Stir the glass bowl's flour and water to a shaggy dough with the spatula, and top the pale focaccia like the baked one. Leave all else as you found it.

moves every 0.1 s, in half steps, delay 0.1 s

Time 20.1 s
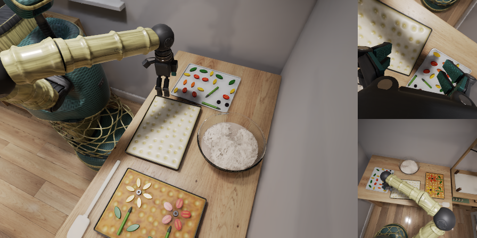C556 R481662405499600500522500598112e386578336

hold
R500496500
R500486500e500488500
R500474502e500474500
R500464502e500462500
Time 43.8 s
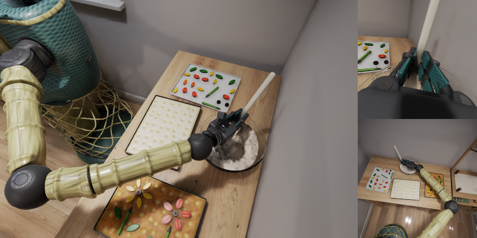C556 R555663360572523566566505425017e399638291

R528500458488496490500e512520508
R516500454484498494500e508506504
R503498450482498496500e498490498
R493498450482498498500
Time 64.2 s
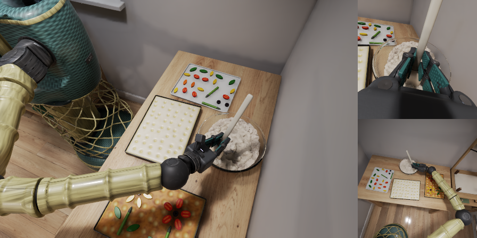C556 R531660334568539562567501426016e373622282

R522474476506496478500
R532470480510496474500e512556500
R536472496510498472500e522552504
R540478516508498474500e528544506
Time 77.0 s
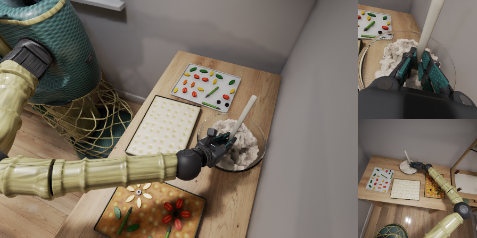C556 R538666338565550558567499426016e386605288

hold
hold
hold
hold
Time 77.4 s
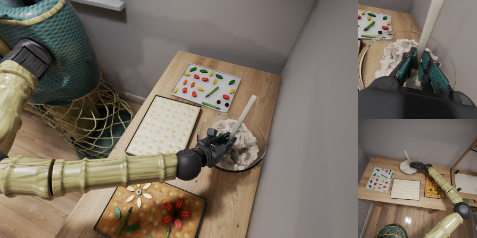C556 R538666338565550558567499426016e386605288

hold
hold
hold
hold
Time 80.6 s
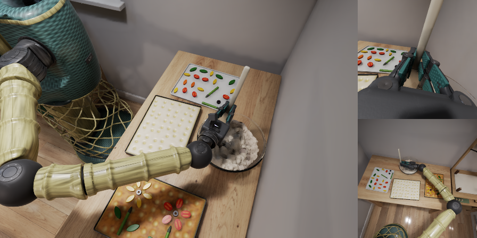C556 R540657365552516584584509446017e395625289

R516530474484498512500
R514520458480498510500
R507514452478498506500
R497504448482498502500e494480500
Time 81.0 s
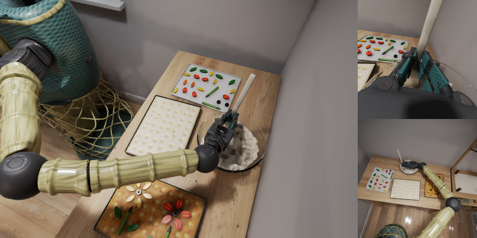C556 R544664358548531582584510447016e400617293

R487490446490498498500e484492492
R481470448504498492500e468514482
R480452460520500486500e466530478
R488446480528500482500e472538482
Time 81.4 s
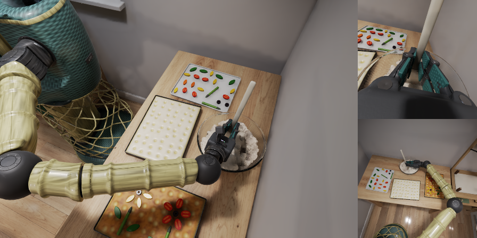C556 R541661347549531582585505447016e394620289

R500446500528498482500
R516458532520498488500
R531470560510500496500
R535482578
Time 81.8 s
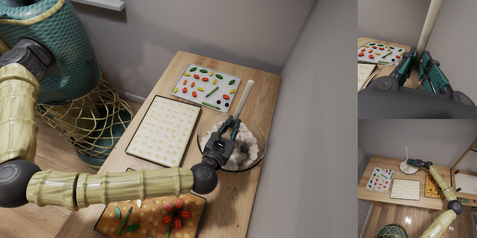C556 R543651349550511586586505449016e396624290

R531492582500500498500
R523508572e530510516
R519522556500500498500e528520514
R510534528498502498500
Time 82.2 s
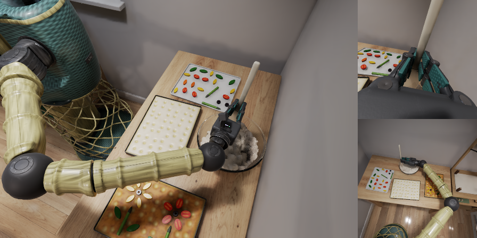C556 R549651365550511586586505449016e404625294

R504540506496502500500
R498540492494500504500
R500538490490500508500
R498530478486500510500
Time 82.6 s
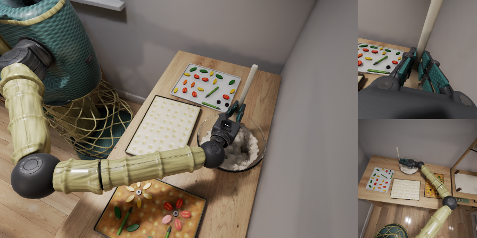C556 R550658366551514585586504448016e405627294

R494522464482500510500
R490516456480500510500
R488514454480500510500
R481508452482502508500e484468494
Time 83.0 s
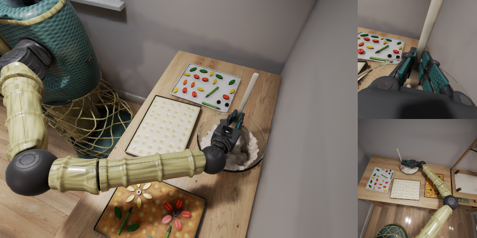C556 R548665358549529582585504448016e404619295

R477496448486502506500e472478488
R473476448498504498500
R474458454512504490500
R480448468524504484500
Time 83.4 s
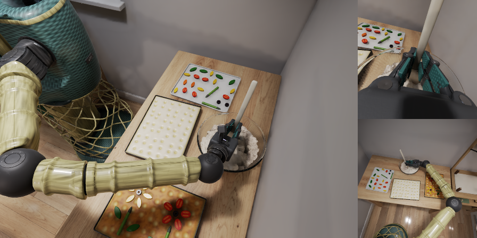C556 R544662347551532580584502445016e396618290

R488448482526506482500
R496466492516504488500
hold
hold
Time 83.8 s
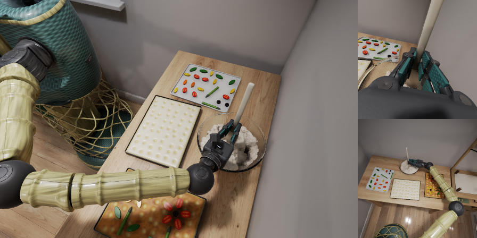C556 R541653343556516581582502443016e391623288

hold
hold
hold
hold
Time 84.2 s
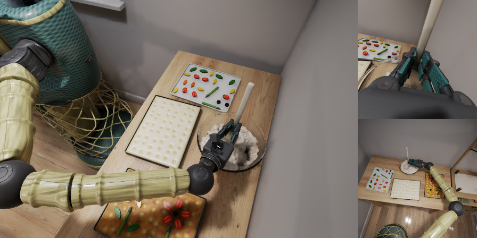C556 R541654343556516581582502443016e391623288

R516486524506504496500
R536474546508508492500
R549478559504508494500
R553484565502508496500e546504522
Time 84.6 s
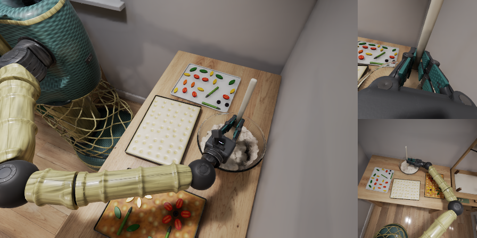C556 R547650349559511580580501441016e396624290

R557496565500508498500e550506525
R555508557500508500500e548512525
R538522538500508500500
R518536514498508500500
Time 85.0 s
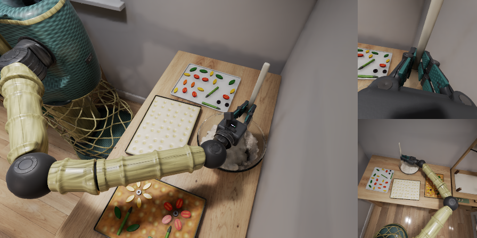C556 R557650361562510577578500437016e404625294

R502538496498506502500
R494538492496502504500
R490536488492502506500
R486530484488502508500
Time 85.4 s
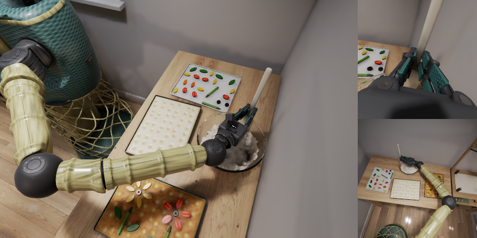C556 R559659362565514574575500434016e405627294

R480524476486500512500
R472522468484500516500
R468514464482502516500
R466508462482502514500
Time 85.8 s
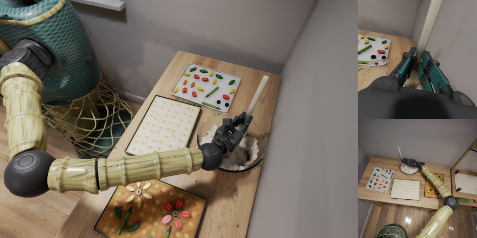C556 R554665356564527572574500433016e401618293

R462498458488502510500
R460486456
R462464458508502494500e448514473
R470446468518502484500
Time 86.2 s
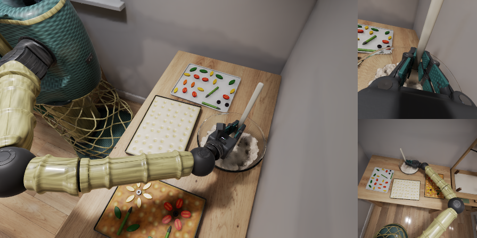C556 R547664348564535569573500432016e395612291

R488442480522502476500
R508446496520502474500
R534460518512504480500
R558472533502504486500
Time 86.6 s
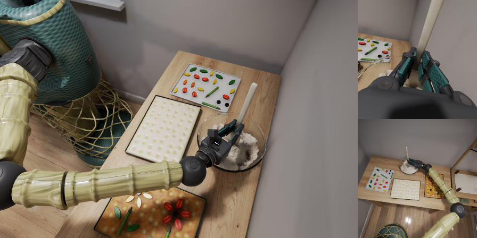C556 R545652343569513571572498431016e389624287

R572484539498504494500
R576494537498506498500
R562512527
R544528518500504500500
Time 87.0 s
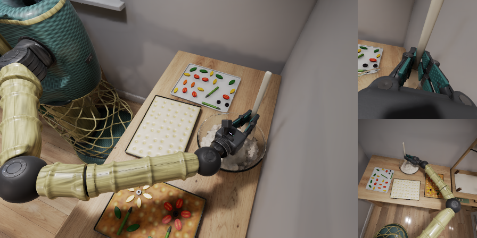C556 R560650351571511569570494429016e403624293

R522536508498504502500e522524510
R502538502496504504500
R490538502492502506500
R484536500490502510500
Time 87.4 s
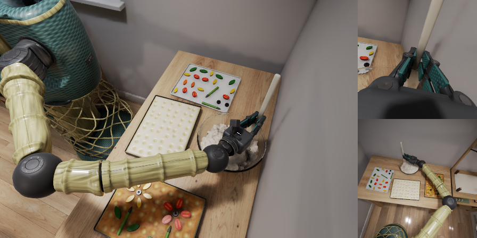C556 R564657352573513567568494427016e405627294

R474526498488500514500
R462522494486500516500
R456518486484500518500
R454514480488500518500
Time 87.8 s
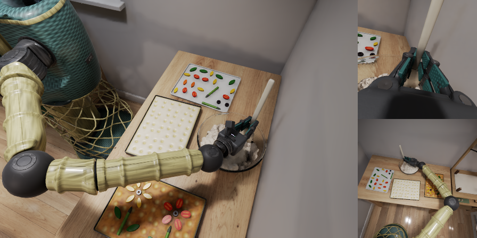C556 R557664351571527565568494427016e401617293

R452500473492502514500
R452484467498502508500
R458462466508500494500
R468448472518498482500
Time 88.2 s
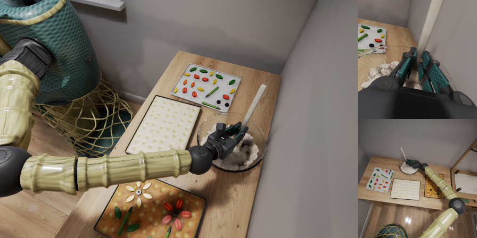C556 R547663345570533563568497426017e391612289

R488444480520498474500
R510448488516498472500
R538460500504498476500
R562474507496498484500e552526519
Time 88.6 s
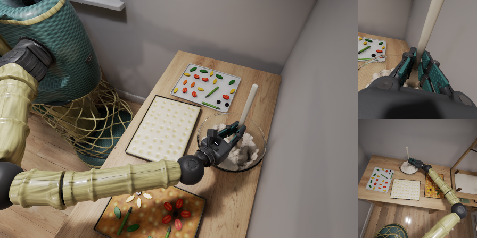C556 R546652341573513567568493427016e388623286

R576490507496500492500e570516529
R574506501
R544506500
R514500500
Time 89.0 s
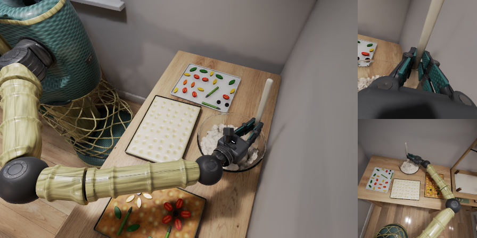C556 R561651341573511567568488428016e401625292

hold
hold
hold
hold
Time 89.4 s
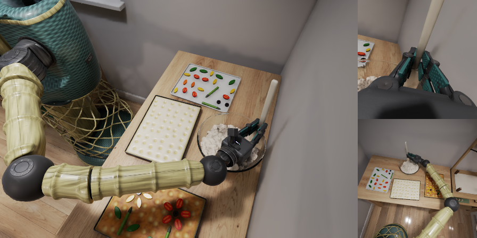C556 R562651341574510567567488427016e401625292

hold
hold
R504516504498500504500
R508536508494500506500
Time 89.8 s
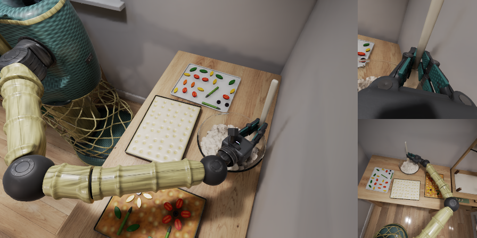C556 R562651341574510567568488427016e401625292

R504542514490500510500
R496542516488500512500
R484538520486500512500
R472530520486500516500
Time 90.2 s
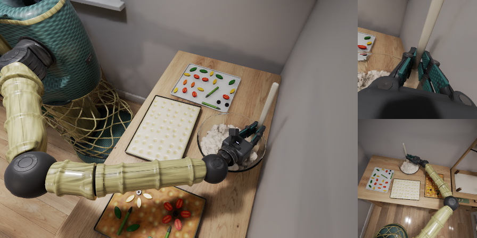C556 R562659344573520566568488428016e403622294

R460522514488500518500
R454518508490502520500
R450514497492504522500
R450506485494504522500e470440498
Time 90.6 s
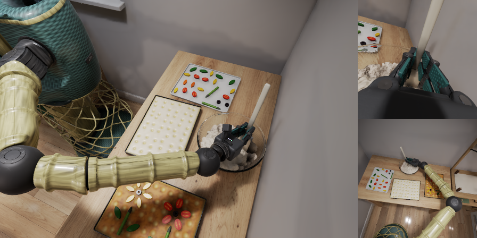C556 R555665347570534563569491428016e400612293

R450502475494502520500e470446498
R450502473494502518500e468446500
R446498483496504518500e464450498
R446494503502506516500e462462494
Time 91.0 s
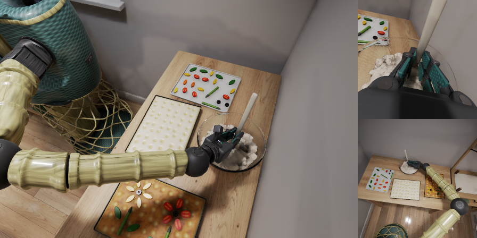C556 R542666341566546559567498426017e390599292

R452494523508506512500e464476492
R464492536512504506500e472492492
R480490546516504502500e486510492
R501488552518504498500e500524492
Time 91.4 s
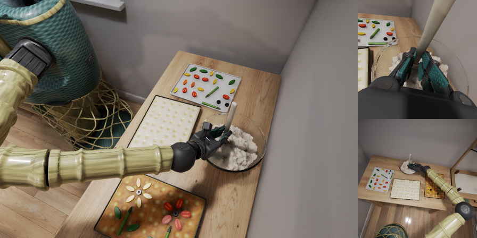C556 R533665347566546559564508423016e384598290

R519492554516502494500
R531494550514502492500
R538496542514500490500
R542496538514498488500
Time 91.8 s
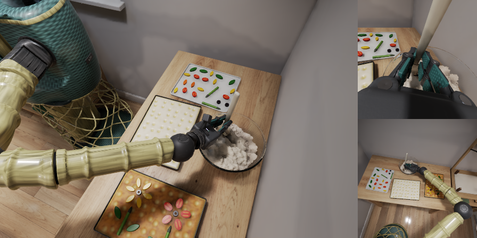C556 R537663356569538562562512423017e387603290

R548496529510498486500
R552496523506498484500
R554498511504498482500
R554500499502498482500
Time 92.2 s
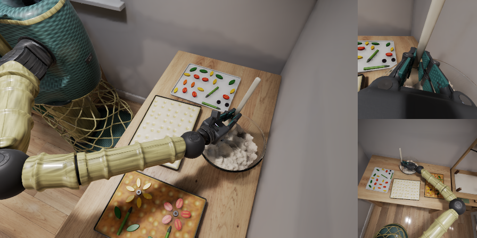C556 R548663362571527565565510425017e397617291

R552500485498498484500
R548500473494498484500
R536498464490498486500
R524500454488498490500e510514504
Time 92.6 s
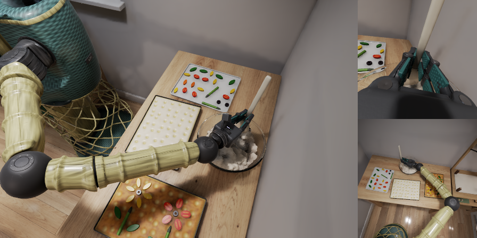C556 R558663359572521566568502426017e403622294

R511500448484498494500
R501502446482498498500
R489500448482498500500
R477502452482498504500
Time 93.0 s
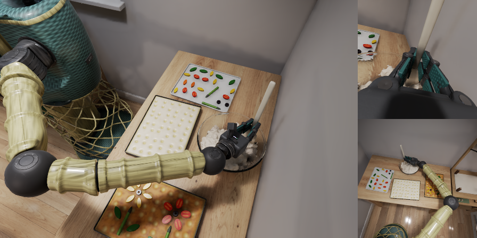C556 R561663347571526565569490429016e403620294

R466502454486498508500
R460502460488500510500
R456502468490500514500
R450502475492502518500
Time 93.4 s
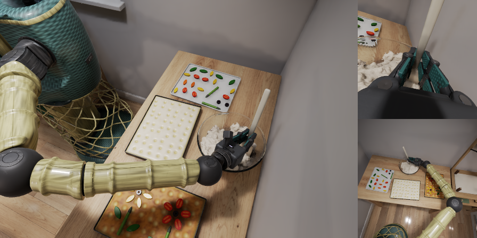C556 R555664338569535563570487430016e398614292

R446502485496504518500e460458490
R444502497498506518500e460464490
R446502509502506518500e462464492
R452502519504506516500e468464496
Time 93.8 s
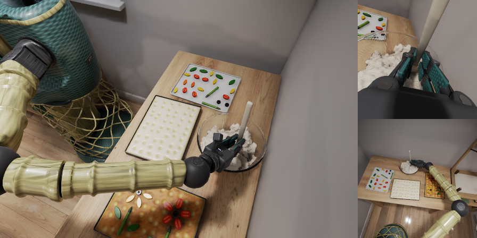C556 R543665334567544560569493428017e389606290

R472500514502502510500
R490500506500500506500
R500498500
hold
